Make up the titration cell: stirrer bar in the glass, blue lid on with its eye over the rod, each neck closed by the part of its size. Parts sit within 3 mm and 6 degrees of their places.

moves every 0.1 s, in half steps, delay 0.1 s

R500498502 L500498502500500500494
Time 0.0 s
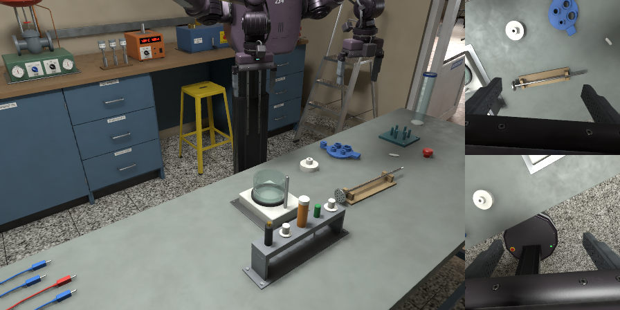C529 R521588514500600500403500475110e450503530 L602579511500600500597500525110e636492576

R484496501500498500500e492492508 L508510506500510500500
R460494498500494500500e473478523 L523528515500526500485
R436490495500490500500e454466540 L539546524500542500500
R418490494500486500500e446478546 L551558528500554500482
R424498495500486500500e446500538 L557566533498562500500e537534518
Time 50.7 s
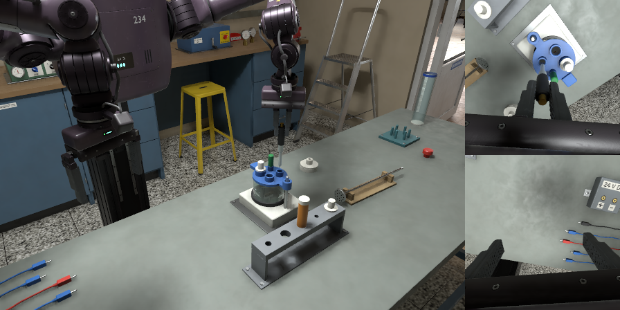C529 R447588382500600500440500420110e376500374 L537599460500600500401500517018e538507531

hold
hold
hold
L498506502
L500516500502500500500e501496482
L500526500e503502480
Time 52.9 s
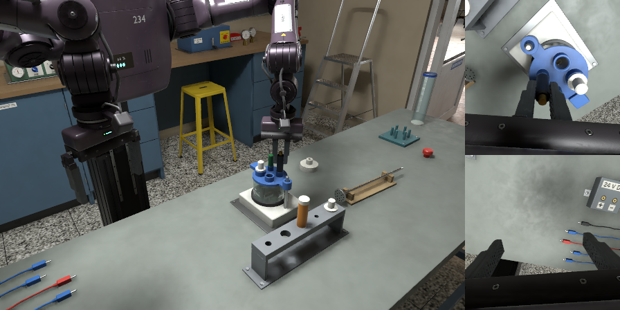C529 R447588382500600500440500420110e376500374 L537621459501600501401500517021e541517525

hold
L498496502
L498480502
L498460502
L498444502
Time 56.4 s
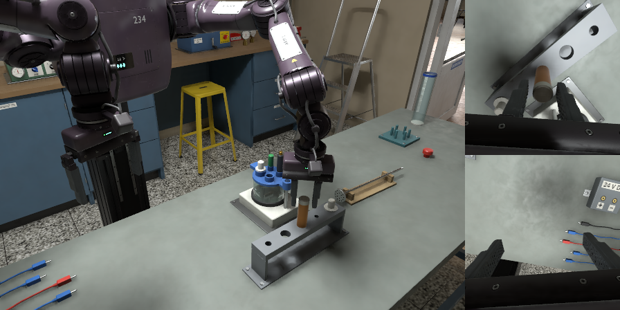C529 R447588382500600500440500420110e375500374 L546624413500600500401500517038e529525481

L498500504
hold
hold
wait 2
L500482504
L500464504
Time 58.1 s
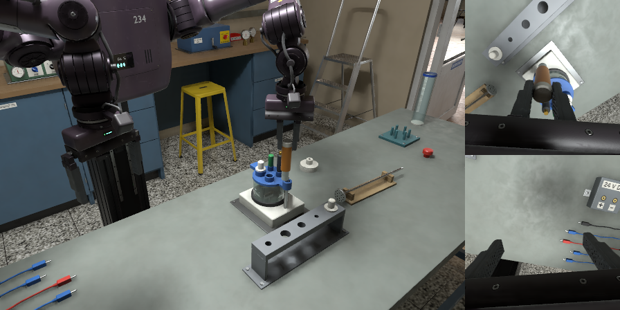C529 R447588382500600500440500420110e375500374 L535596440500600499401500517025e536504512

L465508579e507504564
L473528567e508516548
L484536541
L491534518
L496520506
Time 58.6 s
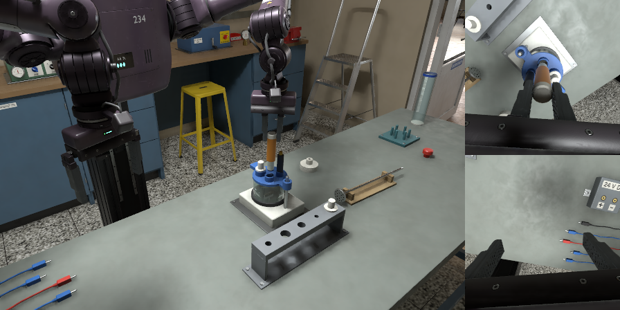C529 R447588382500600500440500420110e376500374 L530602454500600499401500517025e538507523

hold
L498498502
L498498502
L498500502
L498506500
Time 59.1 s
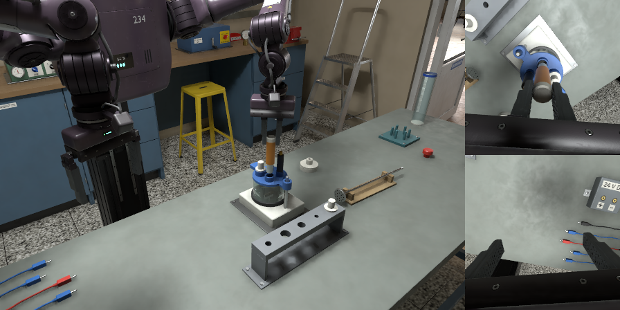C529 R447588382500600500440500420110e376500374 L529603454500600500401500517025e538507523

L498514500
L498518500500500498500
L498520502
L498520502
L498522502
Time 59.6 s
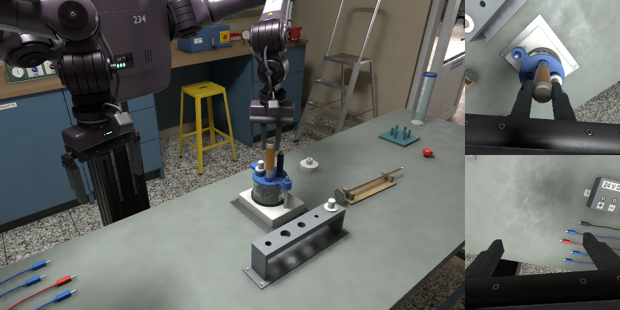C529 R447588382500600500440500420110e376500374 L529609454501600500401501517025e539509521

L498524502
L500524502
L500514502
hold
L498500502
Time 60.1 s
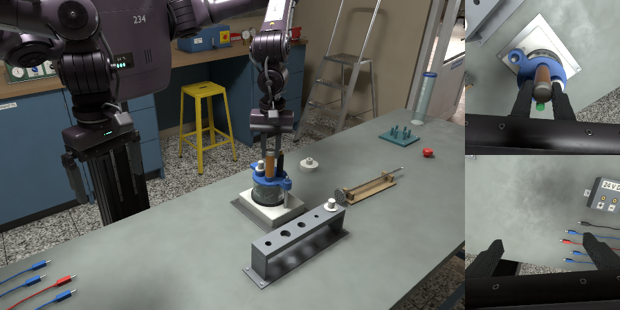C529 R447588382500600500440500420110e376500374 L529613454501600500401501517025e540512520

hold
L498500502500500500510
hold
hold
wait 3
L500494502
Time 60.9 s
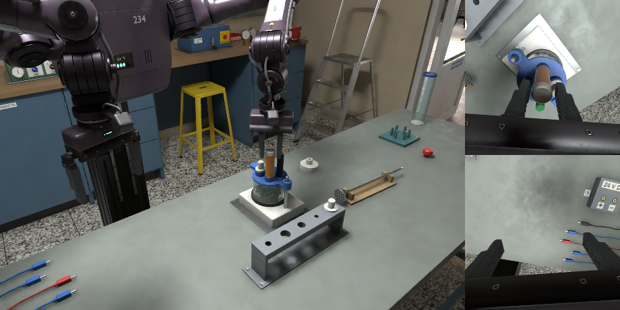C529 R447588382500600500440500420110e376500374 L529613454501600500401501517035e540512520

L500476502
L498454502500500500516
L498430502e490466510
L498412502500500500519
L498408502
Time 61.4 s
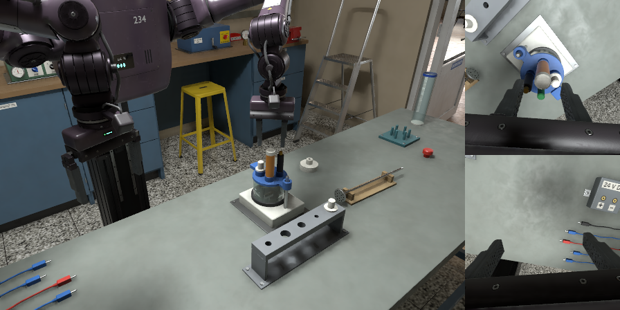C529 R447588382500600500440500420110e376500374 L529596454501600500401501517068e538505524

L498414502500500500511e480450507
L498434502e480452503
L498454502
L498476502
hold
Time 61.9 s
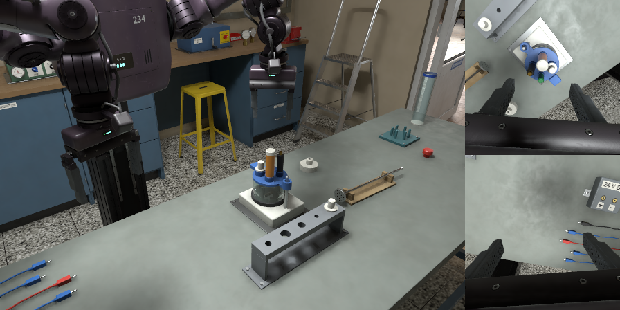C529 R447588382500600500440500420110e376500374 L529583454501600500401501517076e534497526

hold
L500500502
hold
hold
hold
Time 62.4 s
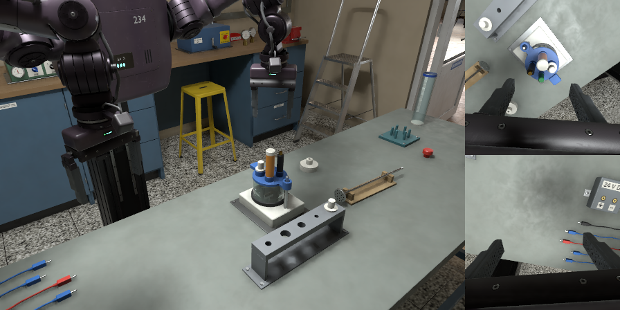C529 R447588382500600500440500420110e376500374 L529583454501600500401501517076e534497526

hold
hold
hold
hold
hold
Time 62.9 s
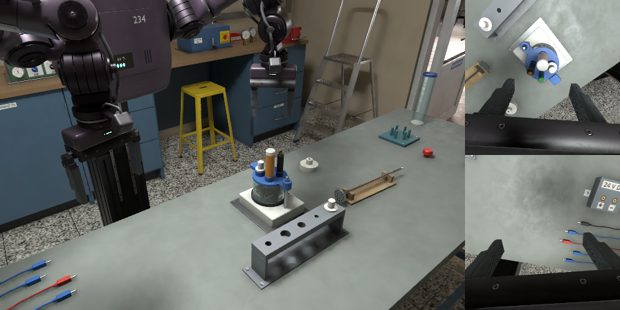C529 R447588382500600500440500420110e376500374 L529583454501600500401501517076e534497526

done
